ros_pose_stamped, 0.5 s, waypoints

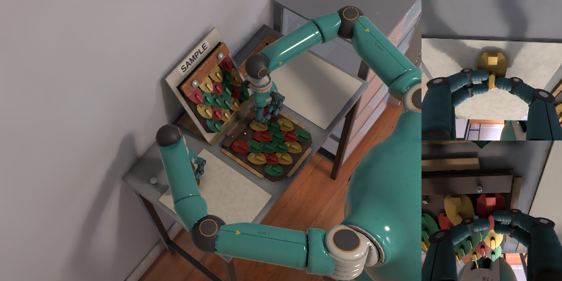R 495 -118 24, -22 3 -97, -10 -100 -1, 5, tips 0 -12 129, 12 10 131, -12 10 131. L 584 196 20, -24 3 -97, -13 -99 0, 8, tips 0 13 130, 12 -12 131, -12 -12 131. Base. Camera 72 649 1546, 32 -35 -88, -84 -54 -9
right_pose: {position: {x: 0.4952, y: -0.1180, z: 0.0239}, orientation: {x: -0.992, y: 0.048, z: 0.114, w: 0.011}}
right_gripper: {position: 0.0049}
right_thumb: {thumb_x: 0.0000, thumb_y: -0.0118, thumb_z: 0.1289}
right_index: {index_x: 0.0115, index_y: 0.0102, index_z: 0.1307}
right_middle: {middle_x: -0.0115, middle_y: 0.0101, middle_z: 0.1305}
left_pose: {position: {x: 0.5836, y: 0.1959, z: 0.0202}, orientation: {x: -0.991, y: 0.065, z: 0.120, w: 0.006}}
left_gripper: {position: 0.0079}
left_thumb: {thumb_x: 0.0000, thumb_y: 0.0130, thumb_z: 0.1296}
left_index: {index_x: 0.0115, index_y: -0.0121, index_z: 0.1307}
left_middle: {middle_x: -0.0115, middle_y: -0.0119, middle_z: 0.1305}
base: {forward: 0.0000, left: 0.0000, turn_left: 0.000}

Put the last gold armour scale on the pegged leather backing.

right_pose: {position: {x: 0.5044, y: -0.1298, z: 0.0535}, orientation: {x: -0.989, y: 0.097, z: 0.107, w: 0.020}}
right_gripper: {position: 0.0140}
right_thumb: {thumb_x: 0.0000, thumb_y: -0.0156, thumb_z: 0.1290}
right_index: {index_x: 0.0115, index_y: 0.0144, index_z: 0.1307}
right_middle: {middle_x: -0.0115, middle_y: 0.0143, middle_z: 0.1306}
left_pose: {position: {x: 0.5779, y: 0.1825, z: 0.0539}, orientation: {x: -0.991, y: 0.065, z: 0.120, w: 0.006}}
left_gripper: {position: 0.0000}
left_thumb: {thumb_x: 0.0000, thumb_y: 0.0010, thumb_z: 0.1210}
left_index: {index_x: 0.0115, index_y: -0.0013, index_z: 0.1250}
left_middle: {middle_x: -0.0115, middle_y: -0.0016, middle_z: 0.1248}
